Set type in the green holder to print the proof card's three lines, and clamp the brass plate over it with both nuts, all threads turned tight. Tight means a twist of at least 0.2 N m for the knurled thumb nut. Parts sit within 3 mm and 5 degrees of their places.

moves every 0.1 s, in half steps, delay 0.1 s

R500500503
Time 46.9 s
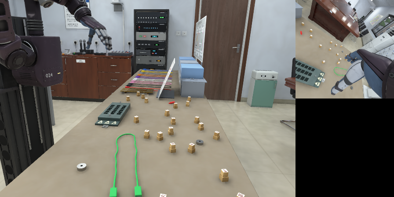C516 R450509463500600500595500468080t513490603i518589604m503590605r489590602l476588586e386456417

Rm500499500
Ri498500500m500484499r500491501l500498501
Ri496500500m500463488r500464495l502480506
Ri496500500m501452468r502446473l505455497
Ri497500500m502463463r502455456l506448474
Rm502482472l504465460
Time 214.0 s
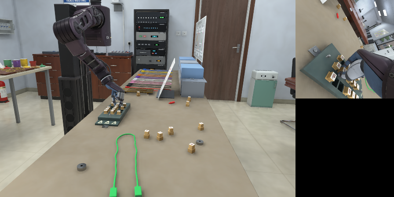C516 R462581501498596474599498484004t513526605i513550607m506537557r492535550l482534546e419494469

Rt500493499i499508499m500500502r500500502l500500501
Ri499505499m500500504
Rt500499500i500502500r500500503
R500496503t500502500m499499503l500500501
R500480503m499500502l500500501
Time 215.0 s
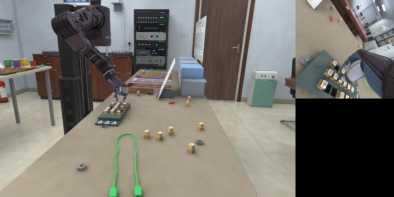C516 R467572501497598481597498476011t513522604i513557606m505536562r492535555l481534548e419488468

R631482512534536487500l501499502
R632492514536536486500
R628500515533534483500l501500501
R620508512530534483500l500500501
R597520511526530481500e549546523
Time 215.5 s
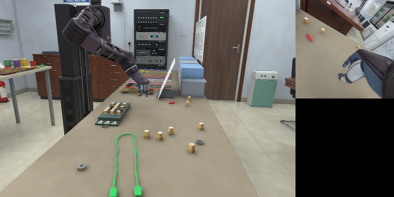C516 R498568504506599509586500449011t513522604i513557606m505537562r492534556l482533550e429496470

R570530508520526484500
R538532506512516489500
R514528503506508495500
R501518501
hold
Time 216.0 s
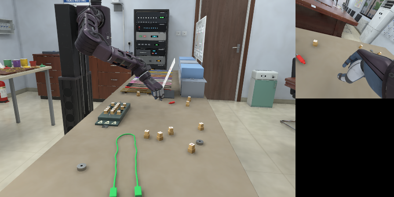C516 R514574506518596522575501434011t513522604i513557606m505537562r492534556l482533551e437505475

hold
hold
B501498504
B504491515
B509482532
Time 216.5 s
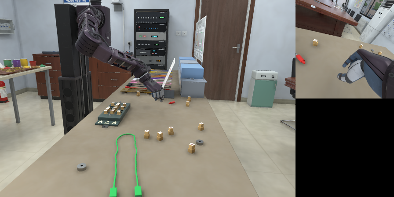C516 R514575506519596522576500435011t513522604i513557606m505537562r492534556l482533551e438506475

B514473548
B518466561
B521461570
R501500501 B522460573
B522461571
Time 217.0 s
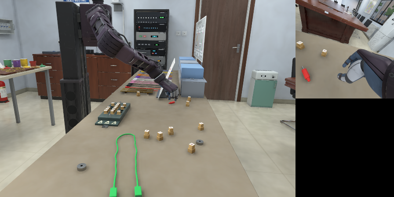C516 R535575511514596526587500450011t513522604i513557606m505537562r492534556l482533551e462506467

B520464566
B517470555
B512477542
B507486524
hold
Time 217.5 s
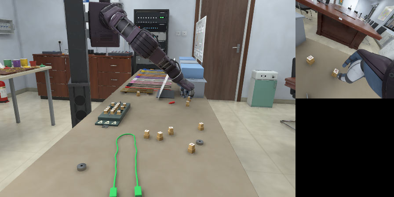C516 R555575522509596528595501469011t513522604i513557606m505537562r492534556l482533551e495506464

hold
hold
hold
hold
hold
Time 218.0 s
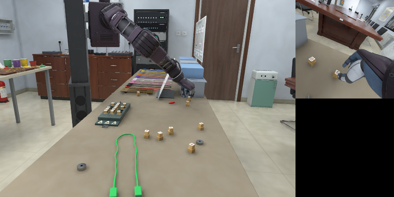C516 R555574522509596528595500469011t513522604i513557606m505537562r492534556l482533551e497506464

hold
hold
R500516506
R501532510
R501540513
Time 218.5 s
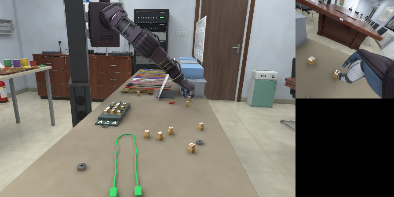C516 R555576523509596528595500469011t513522604i513557606m505537562r492534556l482533551e497506464

R502534511
R500526508
R498518504
R499510501
hold
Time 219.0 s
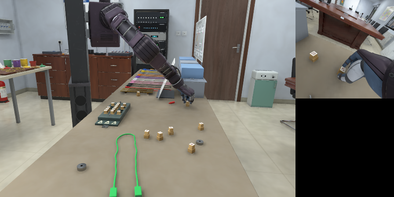C516 R555583524509596528595500469011t513522604i513557606m505537562r492534556l482533551e497511467

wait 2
Rt500505500i500494500
hold
Ri501493500
Rt500504500i501493500
Rt500501500i500497500
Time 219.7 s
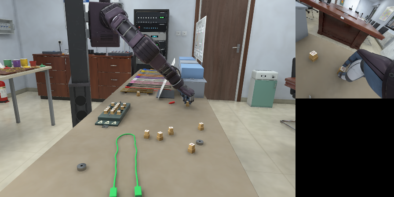C516 R556584524509596528595500469005t513526605i513551606m505537562r492534556l482533551e497512467

Rt501505499i501494498m500500499r500500499l500500499
R499490501t501506498m500500497r500500497l500500498
R499474501t500509498i501492498l501500498
R494450500496494501500m500500497l501500498
R486432497486486505500t500507498m500500497r500500498l501500498
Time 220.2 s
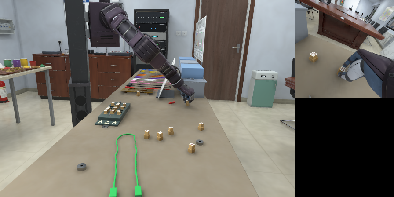C516 R556582524509596528595500469003t513527605i513550606m505537560r492534553l482533549e497511467

R474434489474470510500l500500498
R460456483462456518500
R450480478455444522500
R444492475454438526500r500501499l500501499
R442496472456436527500
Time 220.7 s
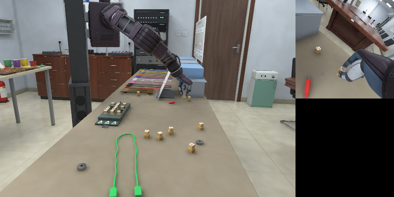C516 R548570520495600506600506494003t512527605i513549606m505537557r492534552l482533547e498501462

R442496469458434528500
R440498468462434530500
R440498468465432530500
R438500465469432531500
R438500465470432533500
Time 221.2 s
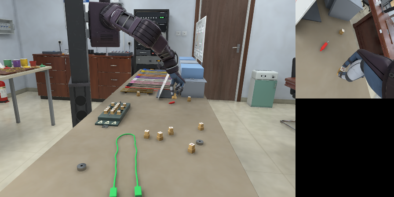C516 R534569511480592466585533540003t512527605i513549606m505537557r492534551l482534546e498495459

R439500464475432534500e496478490
R436500464477430534500
R435500465482428536500t502507498
R434502463486430538500
R433502466490430539500
